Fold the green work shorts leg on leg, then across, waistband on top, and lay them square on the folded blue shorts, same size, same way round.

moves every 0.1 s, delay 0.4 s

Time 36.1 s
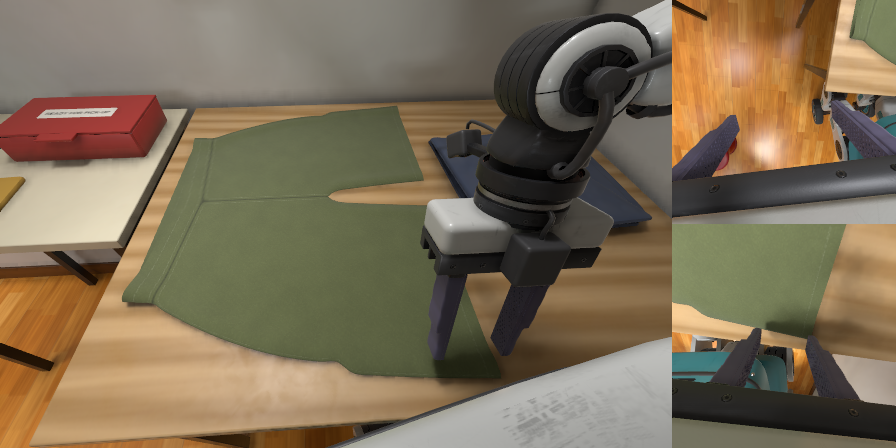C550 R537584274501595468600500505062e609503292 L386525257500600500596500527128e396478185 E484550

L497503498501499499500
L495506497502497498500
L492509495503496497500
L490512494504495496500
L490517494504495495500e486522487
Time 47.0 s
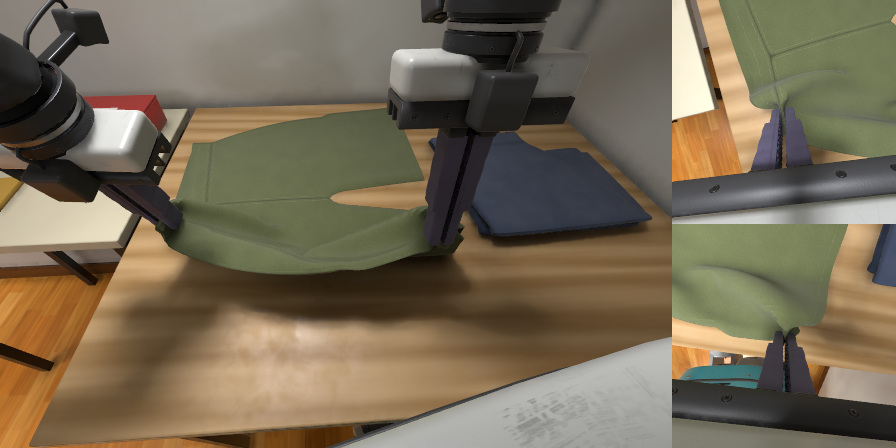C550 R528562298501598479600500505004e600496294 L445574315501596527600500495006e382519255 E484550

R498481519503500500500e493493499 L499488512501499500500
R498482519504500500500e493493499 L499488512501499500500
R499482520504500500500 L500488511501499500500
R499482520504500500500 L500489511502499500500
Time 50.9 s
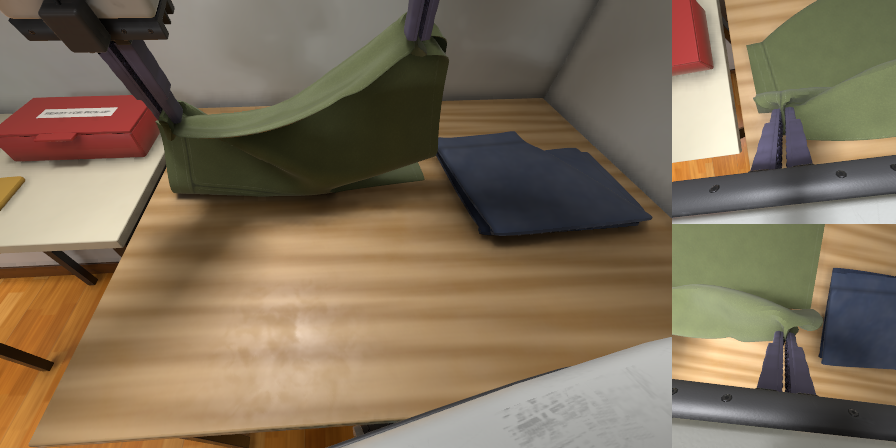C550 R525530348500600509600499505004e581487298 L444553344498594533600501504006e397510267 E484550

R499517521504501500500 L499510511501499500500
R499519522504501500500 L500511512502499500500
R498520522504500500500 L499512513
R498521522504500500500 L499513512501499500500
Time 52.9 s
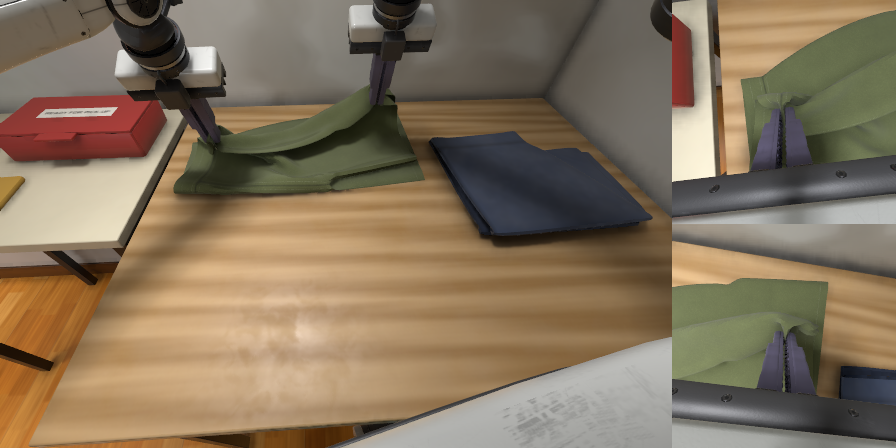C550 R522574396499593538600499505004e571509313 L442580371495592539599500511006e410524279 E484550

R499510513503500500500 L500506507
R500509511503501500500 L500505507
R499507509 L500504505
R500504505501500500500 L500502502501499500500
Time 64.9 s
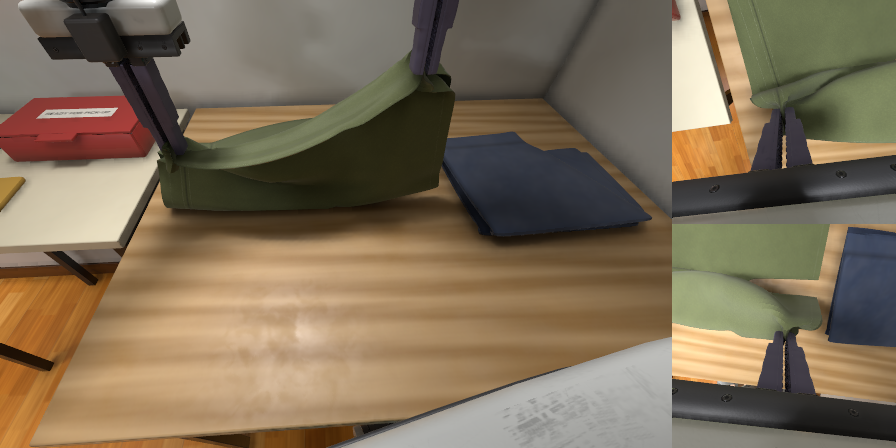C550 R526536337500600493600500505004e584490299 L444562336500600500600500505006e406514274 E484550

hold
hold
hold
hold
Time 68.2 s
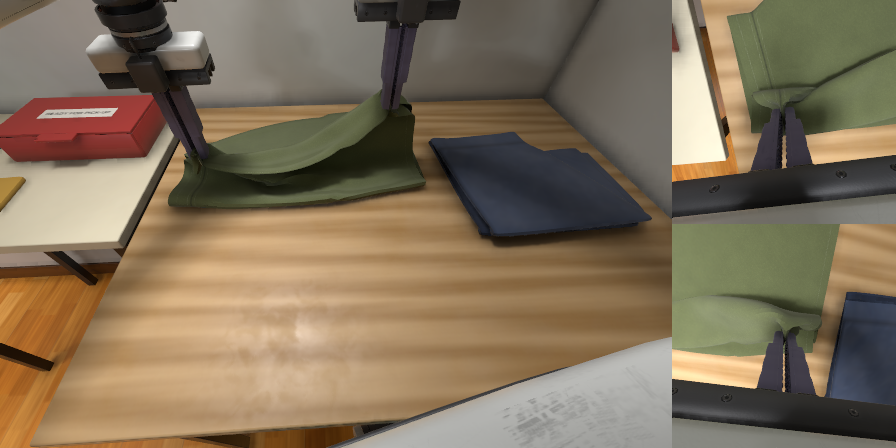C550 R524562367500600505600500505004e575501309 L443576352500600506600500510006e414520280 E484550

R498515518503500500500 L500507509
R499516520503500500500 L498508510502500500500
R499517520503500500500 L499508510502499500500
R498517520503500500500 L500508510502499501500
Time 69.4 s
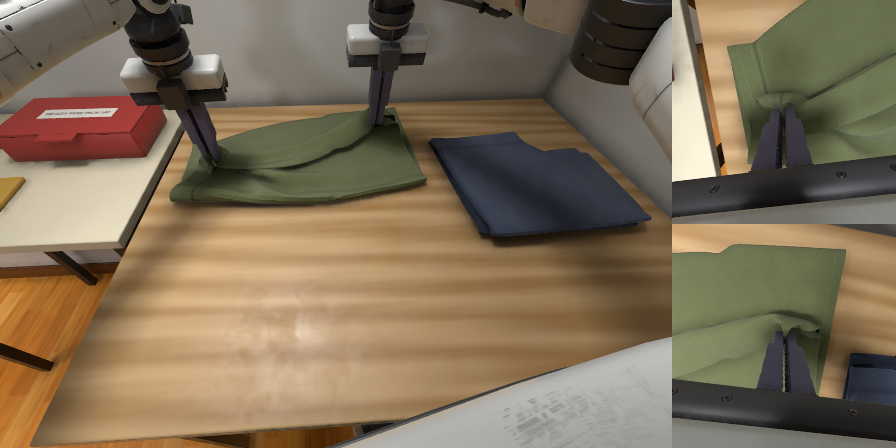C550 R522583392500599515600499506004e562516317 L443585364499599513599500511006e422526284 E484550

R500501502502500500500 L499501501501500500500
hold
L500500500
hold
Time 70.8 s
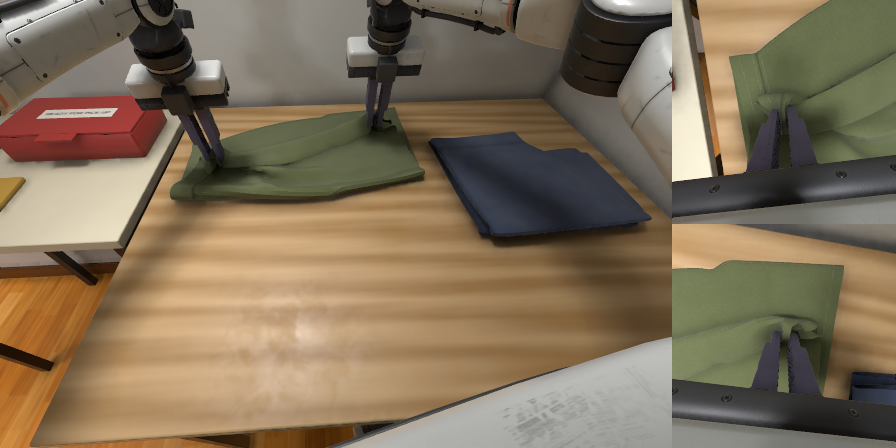C550 R523587397500597523600499505021e562519317 L442588367498598518599500512023e421528283 E484550

R506502509502500500500 L492501508502500500500
R506501508503500500500e502497499 L493501507503501500500
R503500505 L496500505
R501500502501500500500 Le500495499
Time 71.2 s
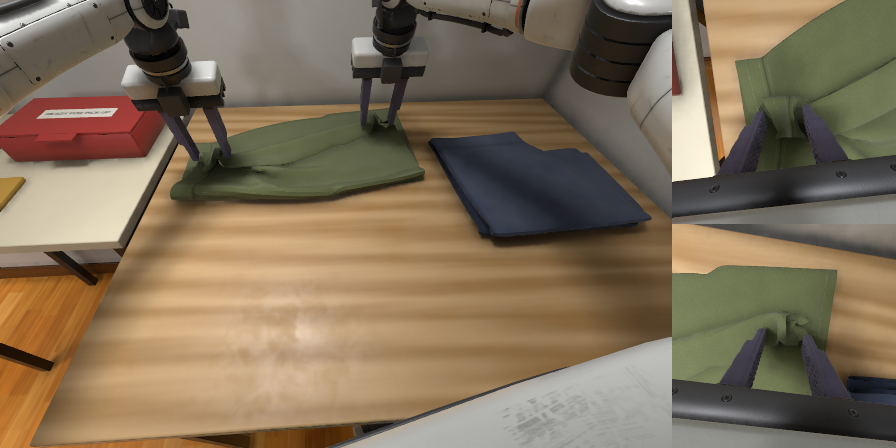C550 R525588399499597525600500505050e564519317 L440588369498598520599500511051e420528283 E484550

R500501501 L500500501501500500500
hold
hold
hold
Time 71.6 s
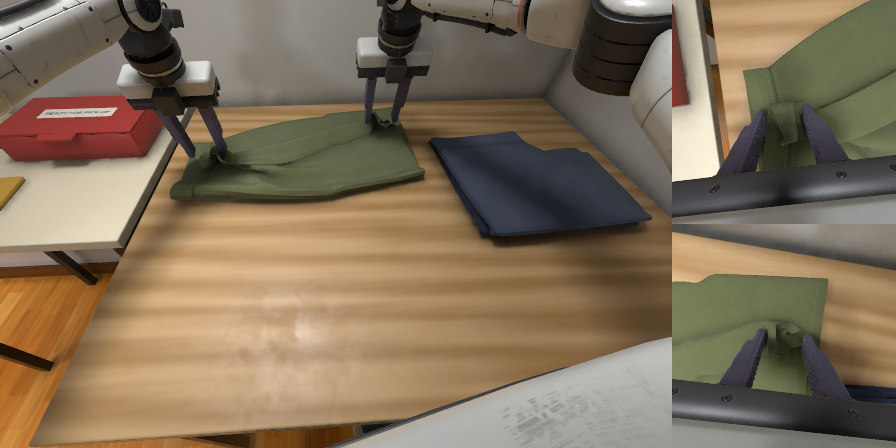C550 R527588402499596529600499505050e564519317 L437588372498597523599500510051e420528283 E484550

hold
R500496500 L500496500
R500492500 L500492500
R499488499 L501488499
R499486499 L501486499
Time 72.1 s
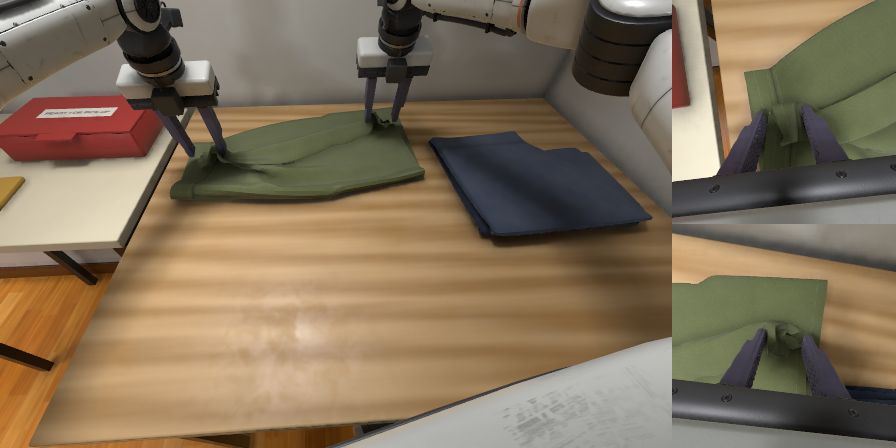C550 R527588402499596529600499505050e564519317 L437588372498597524599500510051e419527283 E484550

R499486499 L501486499
R499490498500500500510 L502490499499500500510
R497495495499498500500 L504494498499499500500
R495498491497495500520 L507497495499498500520
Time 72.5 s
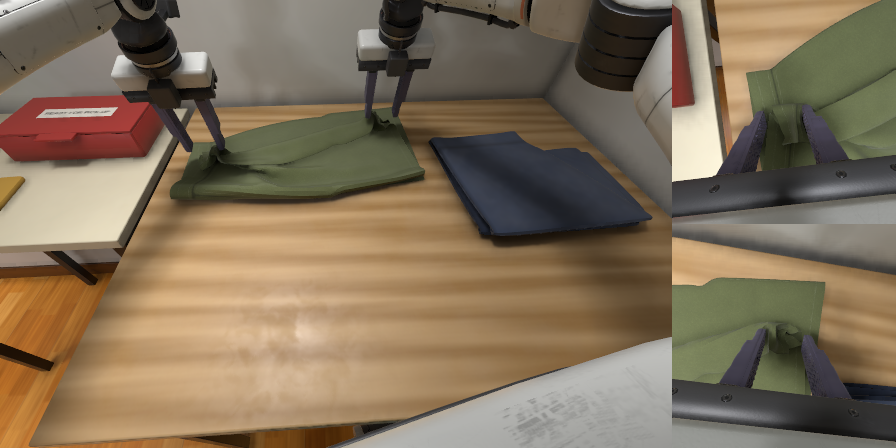C550 R527585402499596529600499505050e564518317 L437585372498597524599500510051e420526283 E484550

R492499485497494499500 L510499492499498500500
R489499479497494499530 L514499491499498500509
R488499475496495499500 L518499489498498500500
R487500472496495500510 L519499487498499500510
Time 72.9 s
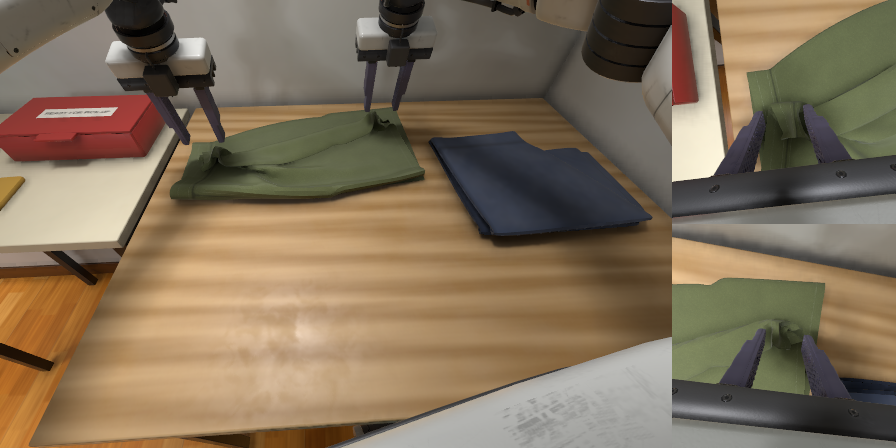C550 R526580400498596528600499508050e564515316 L438580371498597523599500511065e421523283 E484550

R485500471496494500500 L520500486498499499500
R485500472496494499500 L519499487498498499500
R486500474496495499500 L517499489498498499500
R489500477496495500500 L515500490498498500500
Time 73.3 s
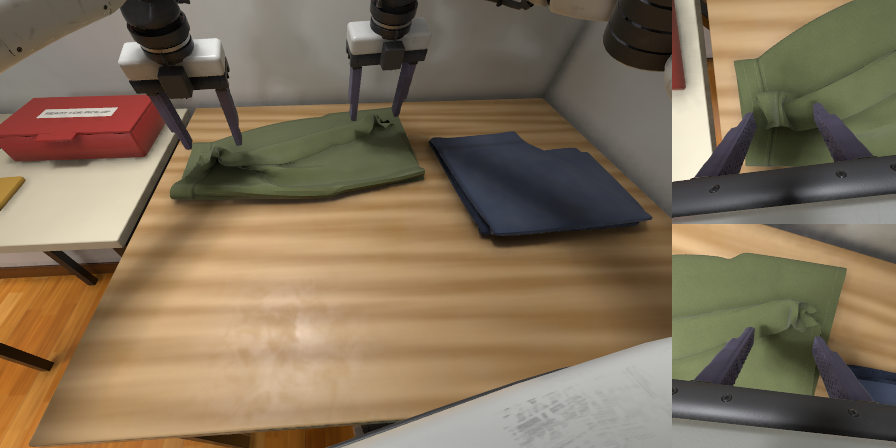C550 R521580391498597523599499516090e567513315 L445580366497598521599500514089e420523282 E484550

R492500484496494500500 L511500492499498500500
R495500490497494500500 L508500495499499500500
R497500495498497500500 L503500498499499499500
hold
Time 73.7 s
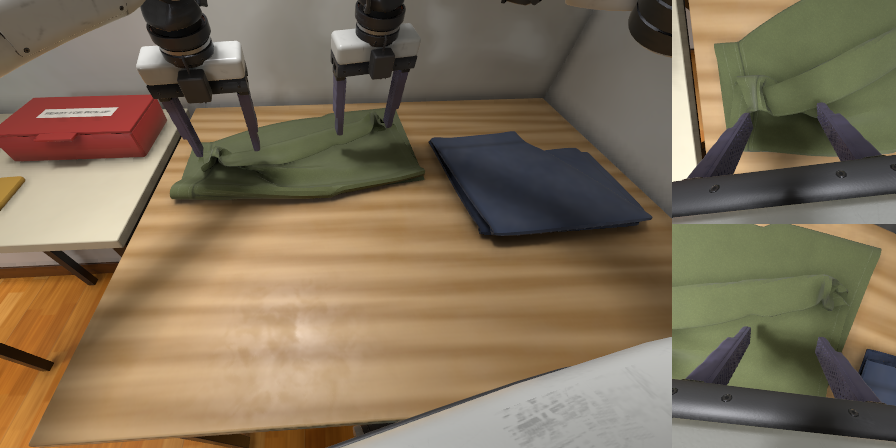C550 R514580379497598517597499525090e569510314 L453579361497598519599500517090e420522282 E484550

hold
hold
R500504501 L500504500
R499509502 L500508499
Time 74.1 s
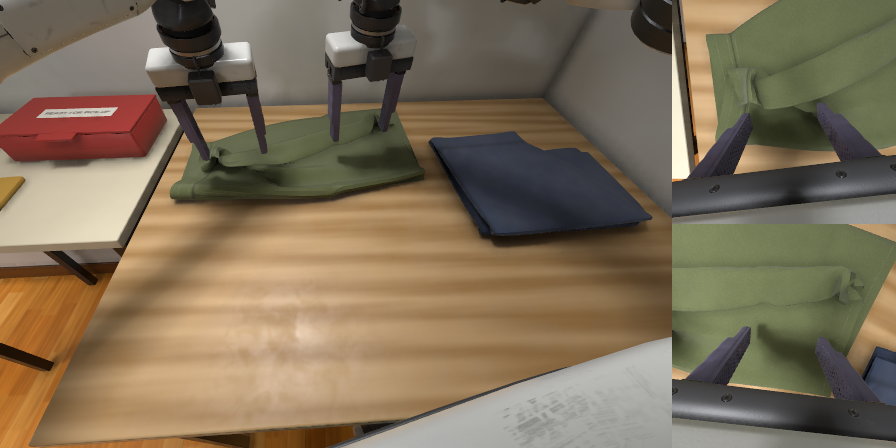C550 R512580375496599514595500531090e570510314 L456579359497598517598500519090e420522282 E484550

R499514504500501499500 L500513499
R499517506500502500500 L500517499
R498519508 L499518499
R499519508500501500500 L499518498e497505501
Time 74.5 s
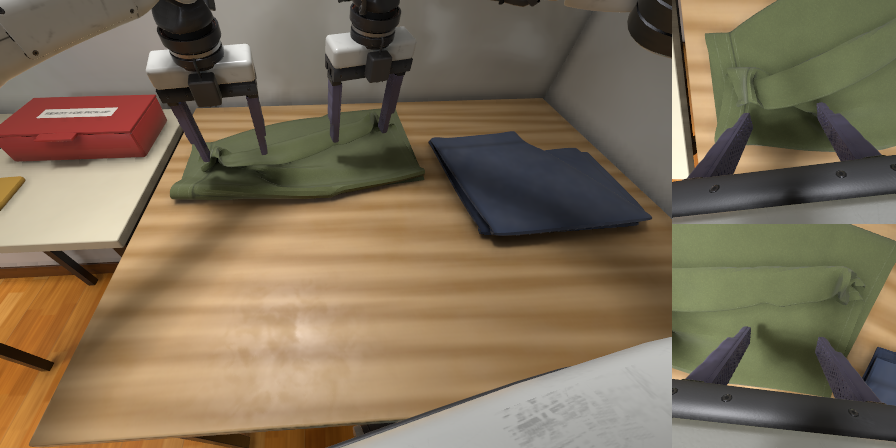C550 R512581375496599513595500531090e569510314 L456580359497598517598500519090e420522282 E484550

R499514508 L499514498
R499509509501501500500 L499509499
R499505510 L499505502
R499502512502501500500 L499502505501500501500
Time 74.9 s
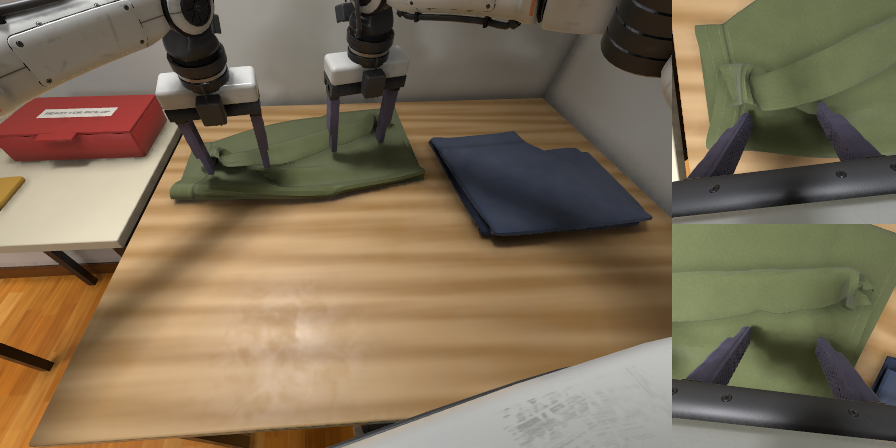C550 R512589378496599513596500529090e567514316 L455588358497598517598500519090e419526282 E484550

R499500514503501501500 L499501508502500501500
R499499515503501501500 L498500510502500500500
R499500517503501501500 L498500513502500500500
R498500518503501501500 L498500515502500501500
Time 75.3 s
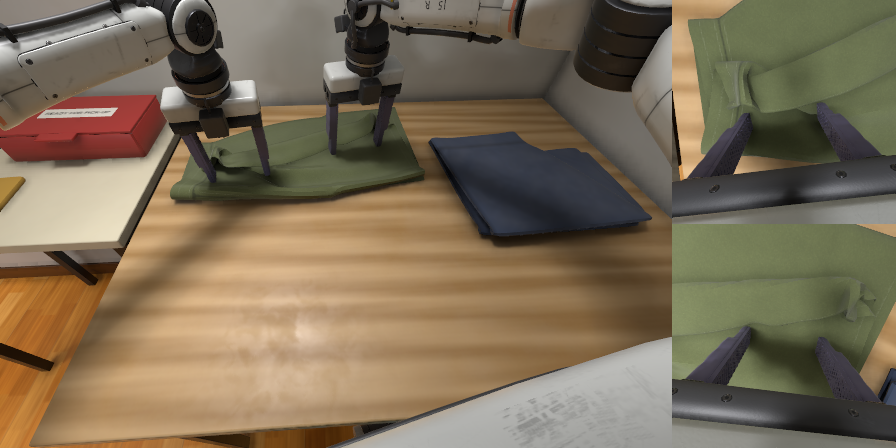C550 R512593382497599514596499527090e564518317 L455591358497598518598500519090e418527282 E484550

R499499517503501501500 L498500516502500501500
R499500516503501500500 L498500515502500500500
R499500515503500500500 L498500514502500500500
R499500513503501501500 L498501512503500501500
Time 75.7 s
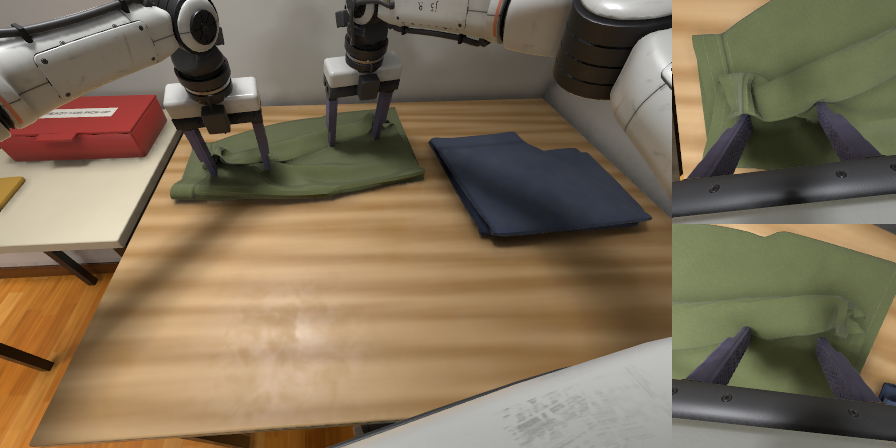C550 R511592389495598518597500526090e560520317 L454591363496598520598500519090e420528283 E484550

R500500509503501501500 L499500509
R500500506 L499500507502500501500
R500500503502500500500
R499500501
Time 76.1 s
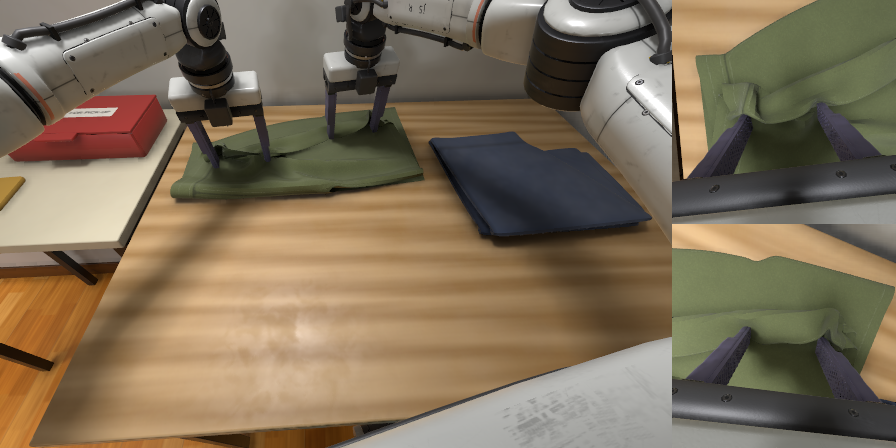C550 R511592395495598522597499525090e555523318 L454591369496597522598500519090e427529285 E484550

hold
hold
hold
hold
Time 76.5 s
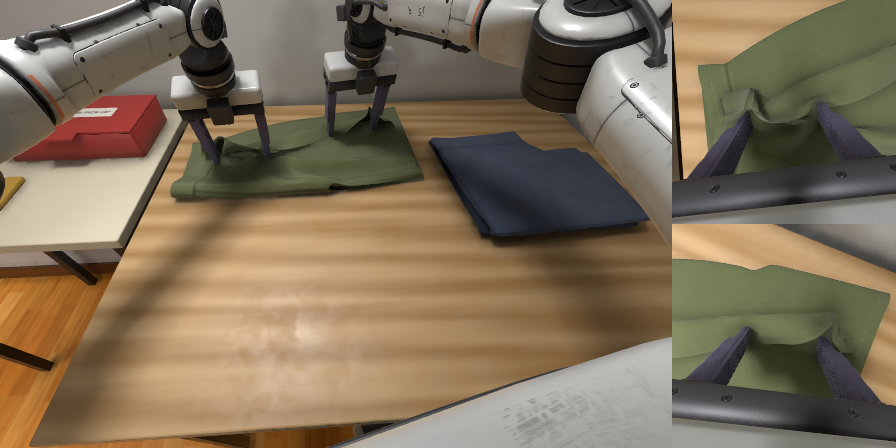C550 R510592398494597525597499524090e554523318 L453592372495597525598500519090e429529285 E484550

R501500501501501500500 L500500502501500500500
R501500503502501501504 L499500503502500500504
R501500507502501501500 L498500505503500500500
R500500509503501501500 L498499508503500501500
R500500510 L498499509503500501500
R502499512503501500504 L499499510503500501504
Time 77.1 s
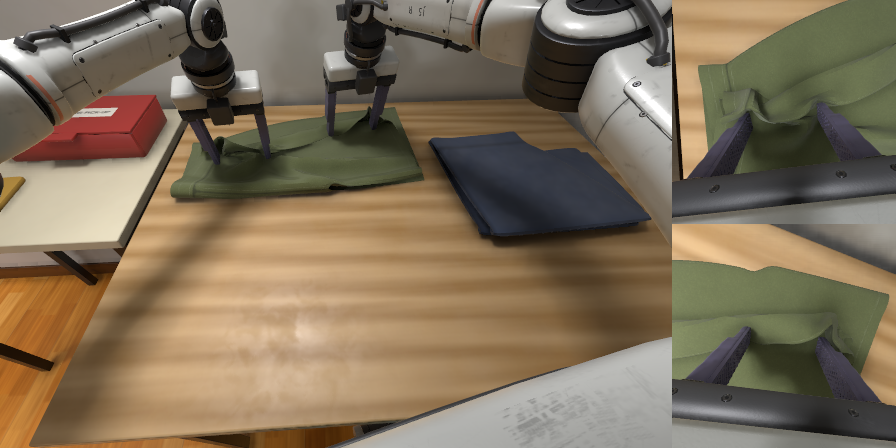C550 R510592398494596526597499524090e555523318 L453592372495596526598500519090e428529285 E484550

R501499512503501500500 L497499511503500500500
R501499512503500501500 L498499511502500500500
R500500511503500501500 L498499510502500501500
R501500509503501500503 L499499509503500501504
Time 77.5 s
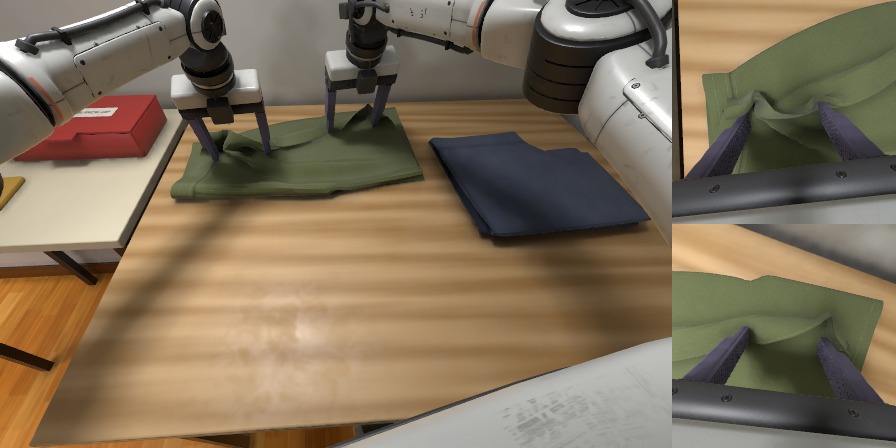C550 R511592402493595529597500523094e554524318 L452591375494595530598500519094e428529285 E484550

R500499507503501500500 L499500506503500501500
R500499505503501501500 L499500504503500500500
R500500503 L499500502502500500500
hold
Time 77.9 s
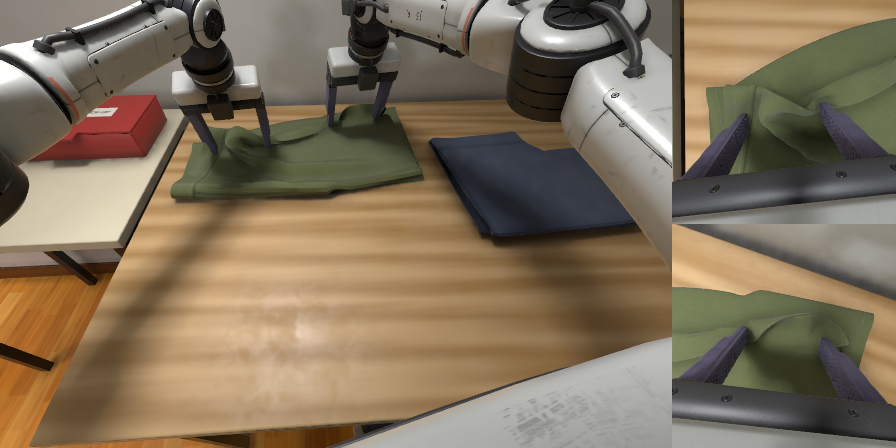C550 R511592407493594533598500522099e551526318 L452591379494594533598500519098e432530286 E484550

L500500500
hold
hold
R500500501501500500500 L500500502501500500500
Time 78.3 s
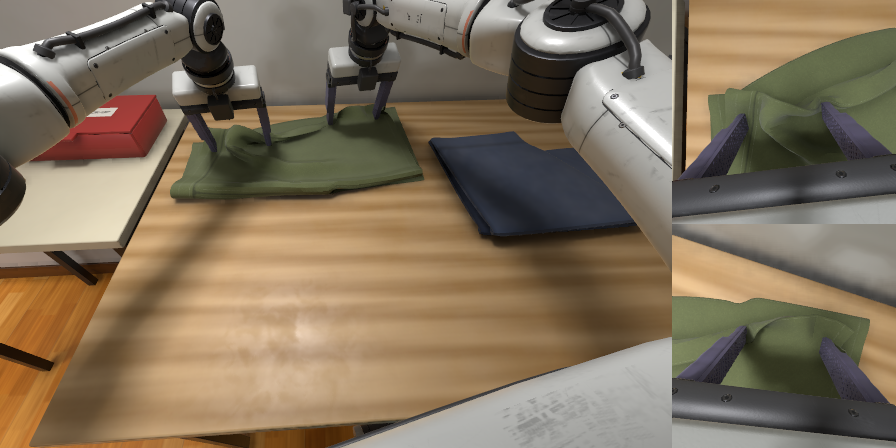C550 R512591409493593537598500520102e552526318 L451591382493593537598500519102e431530286 E484550

R500500503502500500500 L500500503503500501500
R501500505503500501500 L499500505504500501500
R501500507503501501500 L499499508504500500500
R501499509504501501500 L499499510503500501500
R500500509503500500500 L499499511503500501500
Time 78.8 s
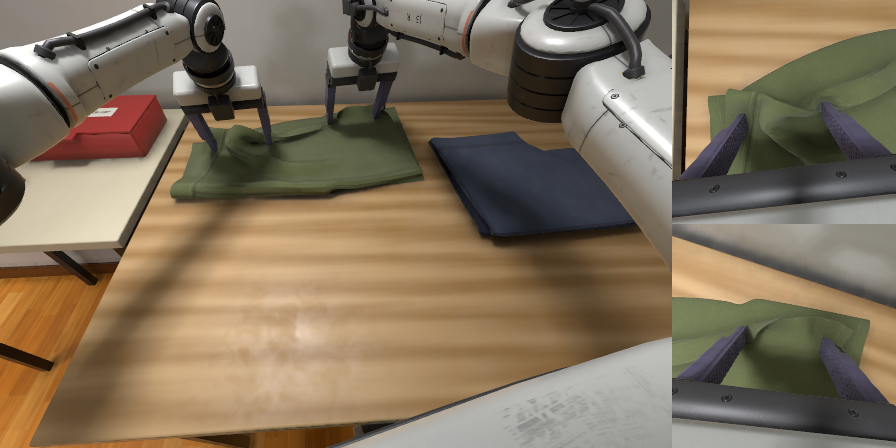C550 R511591409493592537598500520102e552526318 L451590382493592538598500519102e431530286 E484550

R501499510503500500500 L499499511504500501500
R500499509503501501500 L499499511504500501500
R501499509504501501500 L499499512504500501500
R501499508 L499498511504500500500
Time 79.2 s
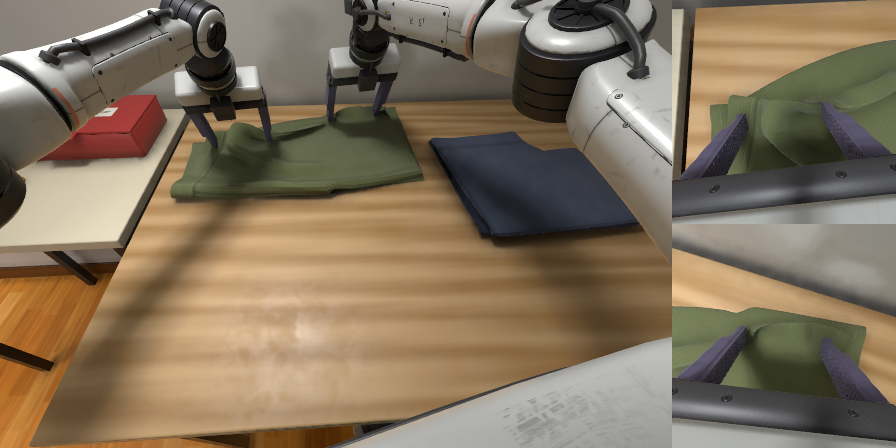C550 R512591413492590542598500520102e553526318 L451590386492590543598500519102e431531286 E484550

R501497508503501500500 L499497511504500500500
R500495508504501501500 L499496511504501501500
R500493507504501501500 L499494511505501501500
R500491506504502501500 L498492510505501501500
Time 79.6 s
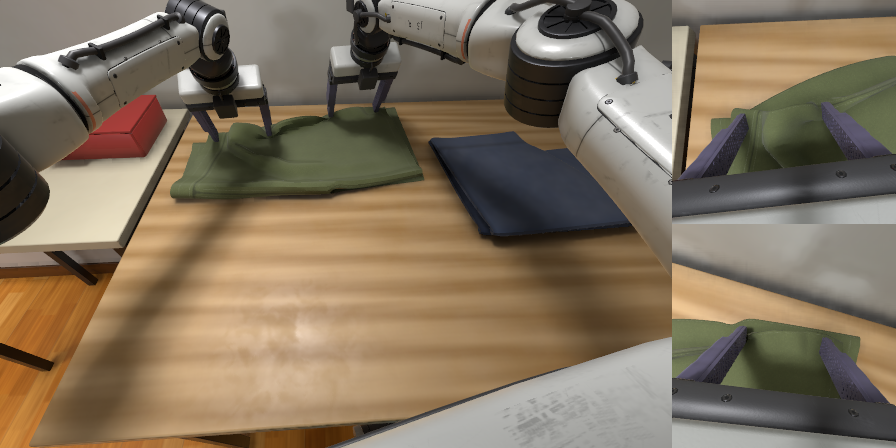C550 R512591417491588547598500519102e552527318 L450590391491587548598500519102e434532286 E484550

R500490505504502500500 L498490508505501501500
R501489504504501500500 L499489505504500501500
R501486501502501501500 L499488502503500501500e494491500
R500484498501502501500 L499485499501501500500
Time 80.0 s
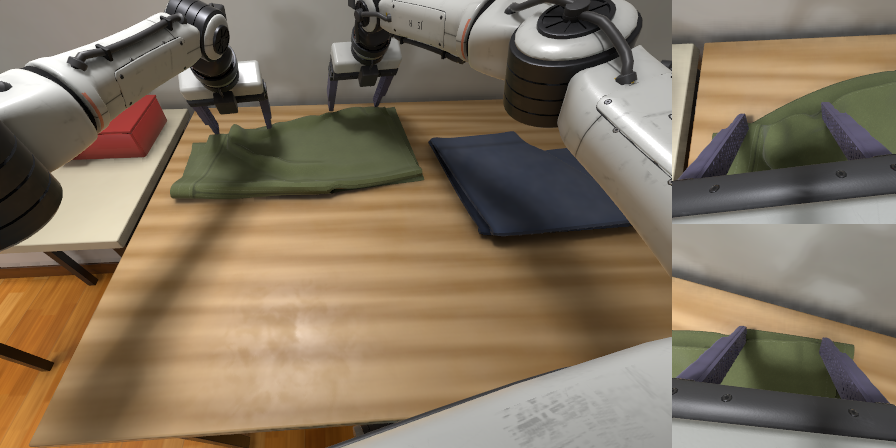C550 R512588420491585551599500517102e552527318 L450588395490584554598500518102e436532287 E484550

R499482496500502500500e500485497 L499482496
R501481495 L499481495500501500500
R500480494500501500500 L500481495500502500500
R501483494500502500500 L500482495
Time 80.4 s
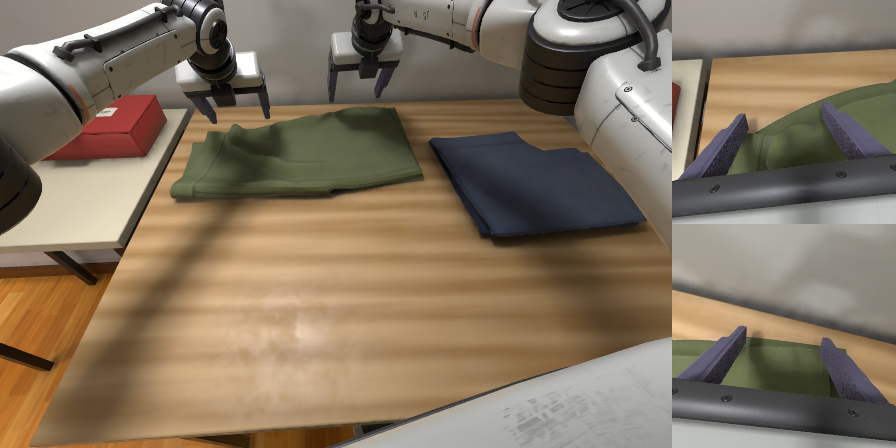C550 R513583421492583555599500515102e554524318 L449582397490581558599500517102e434530286 E484550

R501487495500502500500 L500486496500501500500
R500491497500502500500 L500492498500501500500
L500496499
hold
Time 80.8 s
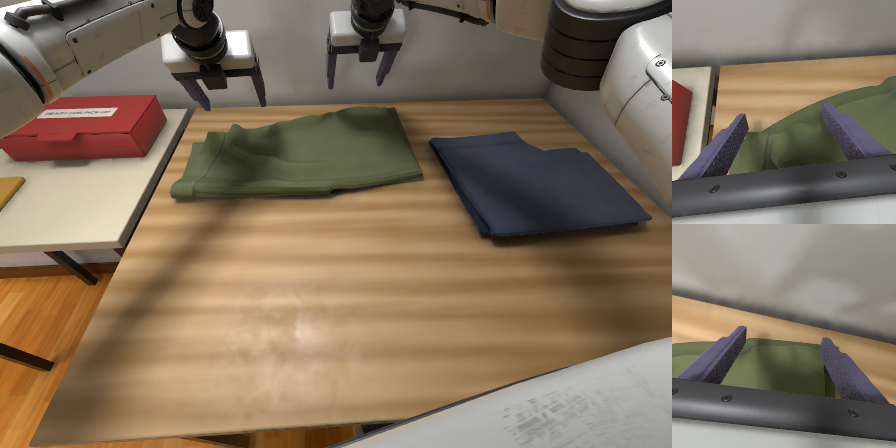C550 R512574419493583556599500512102e555517317 L449574395491581558599500515102e430525285 E484550

R500500500
hold
R500500500499500500482 L500501500499501500470
R501502500499501500500 L500503499498502500500
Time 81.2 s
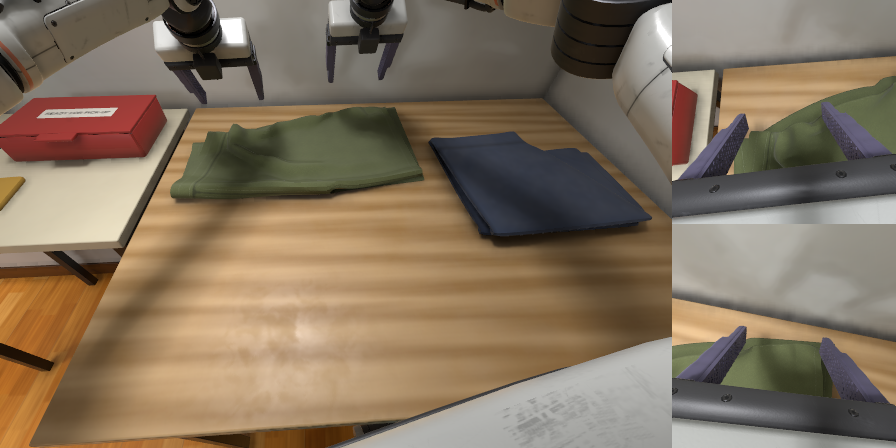C550 R513571418495583556599499510102e556515316 L449571394492581558599500514102e428523285 E484550

R501506500498501500500 L499505497497502500500
R502509500498501500500 L498509495496502499500
R502512500498502499500 L499512493496503499500
R503515501498502499500 L498515492496503500500
R502516501498502500500 L498517492496503500500
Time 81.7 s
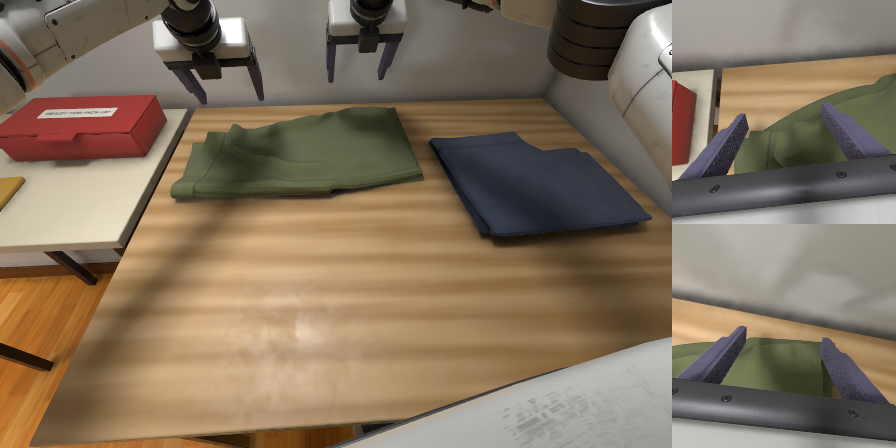C550 R513571418495583555600500509102e555515316 L449571394493582557599500513102e429523285 E484550

R503516501498502500500 L499517494496503499500
R501516500498501500500 L499516495496503499500
R500517500 L499517497
R500518500 L500518499
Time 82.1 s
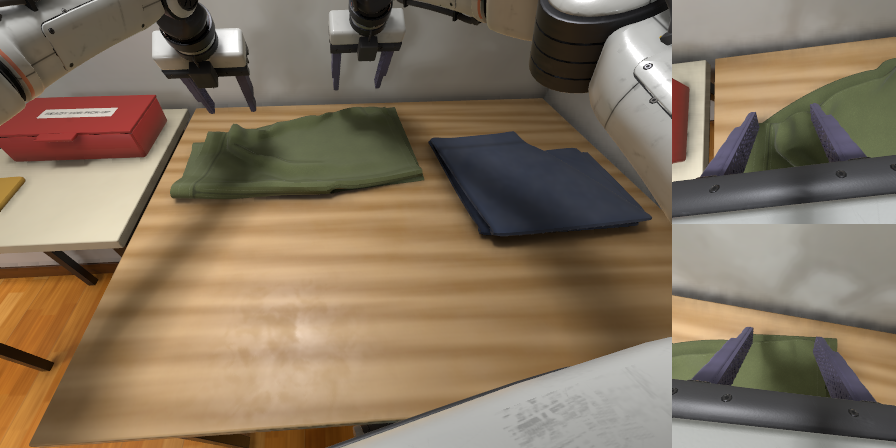C550 R514576418497585552600499507084e553518317 L448576391495585553600500509072e427525285 E484550

R500519500 L500518500e499505501
R501518500 L500518499
R500514500 L501514500
R500510500500501500505 L499510500500500500506
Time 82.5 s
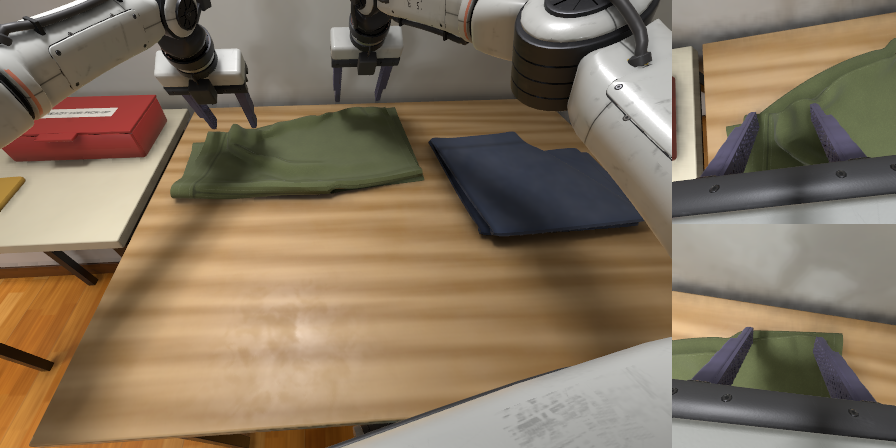C550 R514584418497587550600500505084e551523318 L448584389498587548600500505072e426529285 E484550

R500505500
R501501500500500500511 L498502500500500500514
R502501500 L497501500
R503501500499500500507 L496501500500500500508
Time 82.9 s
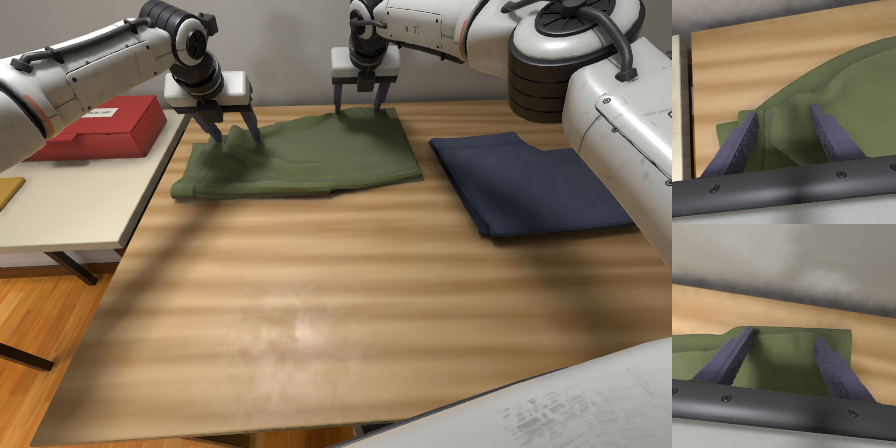C550 R514592418498586550600500505084e551526318 L448591389498587548600500505072e425532285 E484550

R504501501 L495501500
R504501501500500500506 L495501500500500500509
R505501500 L494501499
R505501500500500499505 L493501499500500500507
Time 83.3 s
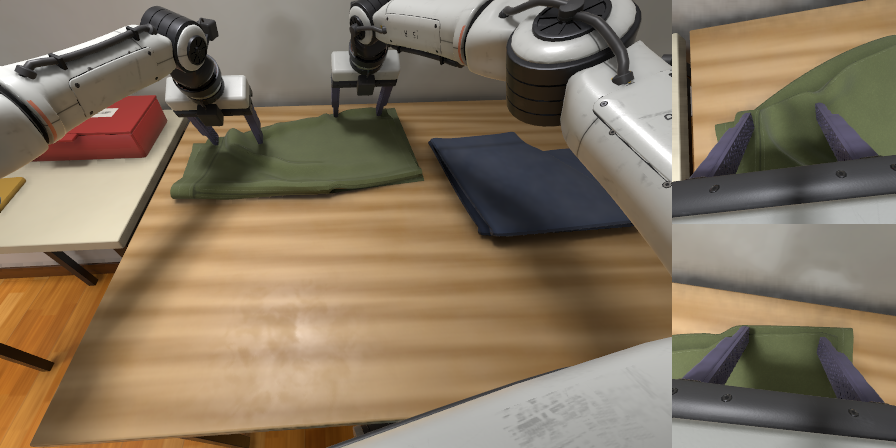C550 R515593418498586550600500505095e552527318 L447592389498587549600500505086e425533285 E484550

R505501501 L494502500
R503501501500500500504 L496502500499500500505
R503501500 L496501500
R502500500 L497500500
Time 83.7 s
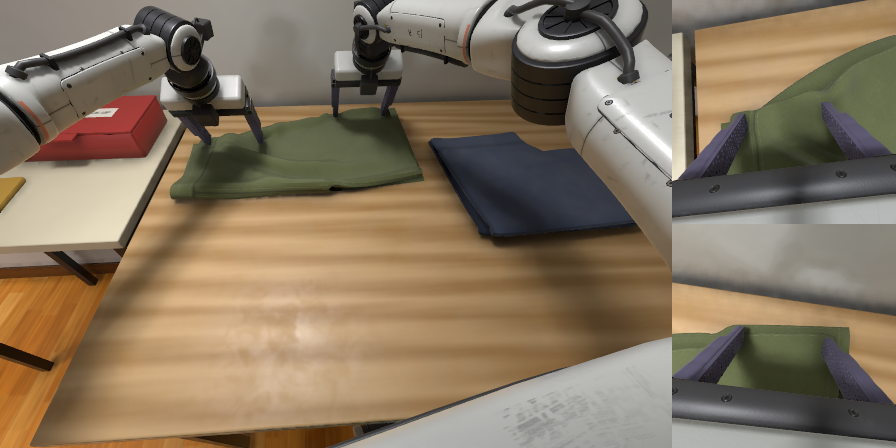C550 R516593418498587550600500505107e553526318 L445592389498587549600500505102e423533284 E484550

R502497500 L498497500501500500500
R501493498 L499492499
R501486496 L499486498501500500500
R501481495501500500500 L500482497501500500500
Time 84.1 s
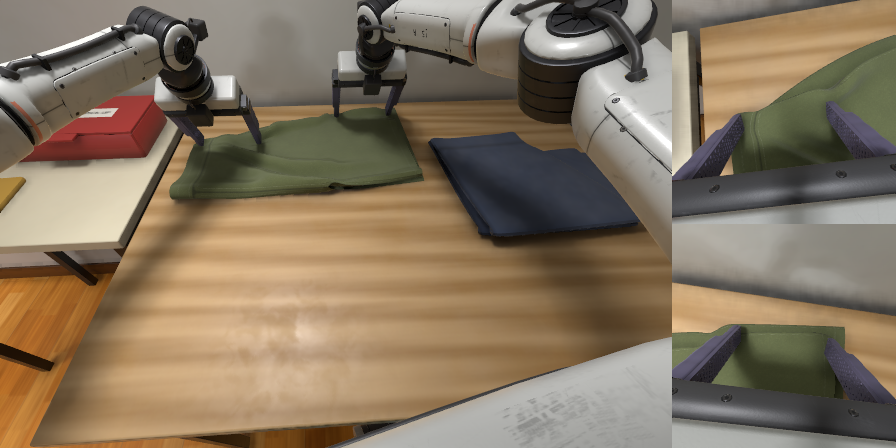C550 R518593418498586550600500505116e554526318 L443592389498588548600500505114e422533284 E484550

R500480495 L500480496501500500500
R500482495 L500481497501500500500
R500485496 L500485498501500500500
R500489497 L500489498501500500500
